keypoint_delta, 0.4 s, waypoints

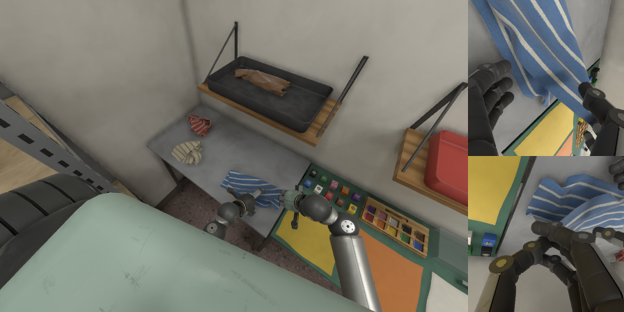R 221 693 278, -7 87 49, -99 -11 7, 0, tips 0 -3 143, 23 -7 142, 0 9 149, -23 -9 142. L 100 753 298, 51 69 51, 56 -72 41, 84, tips 0 51 145, 23 -50 147, 0 -50 147, -23 -50 146. Base. Head 23 54. Camera 814, 0 81 58, 100 0 0

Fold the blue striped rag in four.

R501502492503501499495499501t500516491i500500500m500482491r500499499 L498500494502497502497503499t500500500i500500500m500500500r500500500 B500500500 E499500
